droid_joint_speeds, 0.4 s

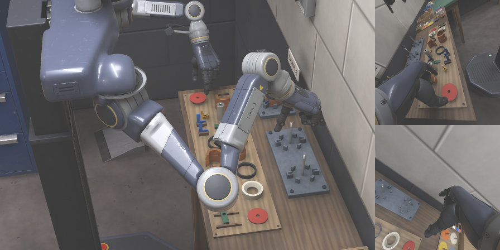R joints 44 69 -60 105 46 -97 42, 524 -191 262, 0 0 -100, 100 0 0, 72, tips 15 -12 123, 16 105 124, 6 44 74, -10 40 66, -22 39 59. L joints 93 65 -101 99 102 -74 -67, 337 286 71, -12 -6 -99, -30 95 -2, 46, tips 15 -5 125, 15 -88 125, 6 -43 74, -10 -40 66, -22 -39 60. Torso joints 607. Base. Camera 112 -1357 1299, 8 76 -64, 99 -14 -5

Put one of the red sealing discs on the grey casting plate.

[0.00, 0.00, 0.00, 0.00, 0.00, 0.00, 0.00, 0.25, 0.000, 0.000, 0.000, 0.000, 0.000, 0.000, 0.000, 0.000, 0.000, 0.000, 0.000, 0.000, 0.000, 0.000, 0.000, -0.02, -0.05, -0.08, -0.15, 0.00, -0.09, -0.26, 0.53, 0.000, 0.000, 0.000, 0.000, 0.000, 0.000, 0.000, -0.003, 0.001, 0.000, 0.000, 0.000, 0.000, 0.000, 0.000, 0.000, 0.000, 0.000, 0.000]
